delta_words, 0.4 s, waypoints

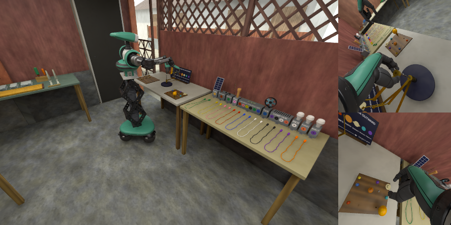R 81 588 1849, 0 100 0, 91 0 42, 20, tips 15 22 125, 15 72 125, 6 43 74, -10 40 66, -21 39 60. L -40 667 2208, 2 100 -4, -35 4 93, 15, tips 15 -31 124, 24 -61 125, 7 -61 125, -10 -43 56, -22 -42 51. Base. Camera 1659, -1 53 85, 100 1 0

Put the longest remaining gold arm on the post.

R right 0 open 1t500501500i500500500m500500500r500500500l501500499 L left 7 down 8 near 3 tipright 1 close 15t503477491i497512496m499511495r500501500l500500500 B500500500
